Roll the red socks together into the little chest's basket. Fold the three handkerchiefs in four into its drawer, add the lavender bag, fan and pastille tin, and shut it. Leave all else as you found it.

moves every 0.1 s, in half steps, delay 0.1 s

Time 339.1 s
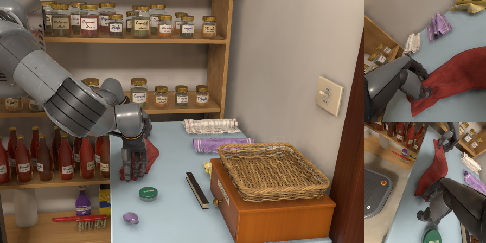C521 R466648517497597474512526596037t517521623i526574625m506574625r485574621e455561423 L466652603502600501410502456026t517475624i525432625m506432624r485431621e353603598

R501484503507500499500e496490489
R501484503513500499500
R502484505518502499500
R502484505521502496500
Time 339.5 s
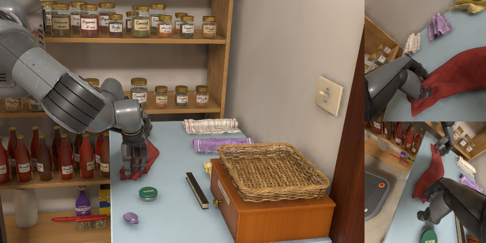C521 R466645517498597478512522597037t517521623i526574625m506574625r485574621e455559421 L466652603502600501410502456026t517475624i525432625m506432624r485431621e353603598

R502484505524502495500 Lt500499500
R502488505523502497500
R502490505523502497500
R501492507521502498500
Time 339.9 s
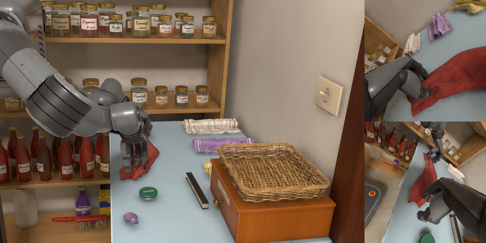C521 R467641519500600496514504599037t517520623i526574625m506574625r485574621e449558415 L466652603502600501410502456026t517474624i525432625m506432624r485431621e353603598

R500494504516502498500
R503496503510502498500
hold
hold
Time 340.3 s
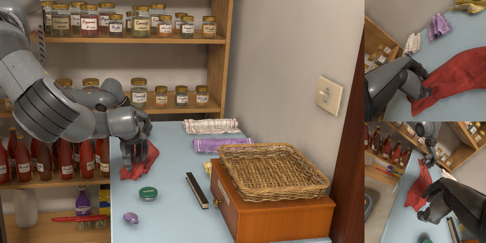C521 R467639520502600508515492598037t517520623i526574625m506574625r485574621e445560412 L466652603502600501410502456026t517474624i525432625m506432624r485431621e353603598

hold
R498506505500498500500i500499500m500499499r500499500
R497512512
R497518516500498500500t500504500i500497500m500498500 Lt501499501
R496522518500496500500t500501500i500499500r500499500
